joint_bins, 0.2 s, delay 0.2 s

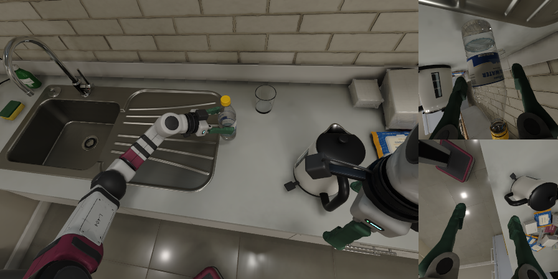R joints 112 2 10 -156 114 -79, 519 43 366, 0 0 -100, 97 25 0, 85. L joints 16 51 56 -83 38 123, 575 469 107, 85 -15 -50, 17 98 0, 89. Torso joints 840. Camera 332 88 741, 21 47 -86, 81 -58 -12

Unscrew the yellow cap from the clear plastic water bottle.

127 128 132 128 130 213 204 133 125 120 129 129 121 219 127
